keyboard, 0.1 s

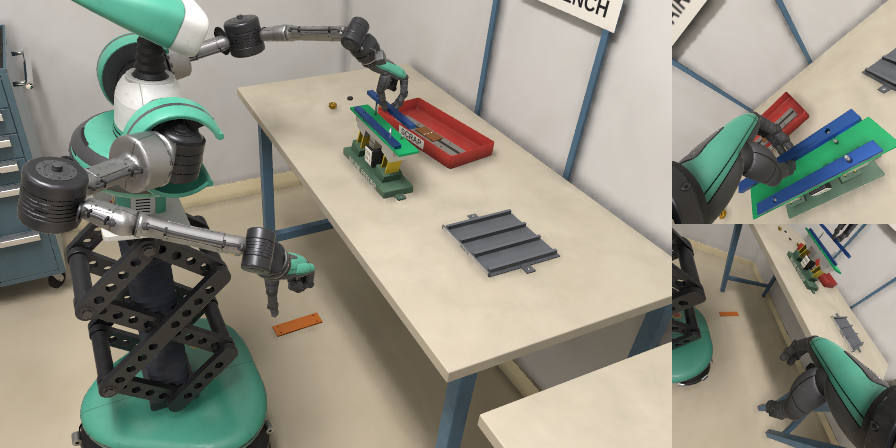R -79 838 916, 1 100 0, 44 0 90, 66, tips 15 6 124, 24 87 126, 6 87 126, -10 40 66, -21 39 60. L 161 692 1501, 1 100 0, -92 1 -40, 13, tips 15 -30 124, 24 -58 125, 7 -58 125, -10 -43 56, -22 -42 51. Base. Camera 1750, 1 58 81, 100 -2 0

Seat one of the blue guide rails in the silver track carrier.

L> a4 r1 w2 x13
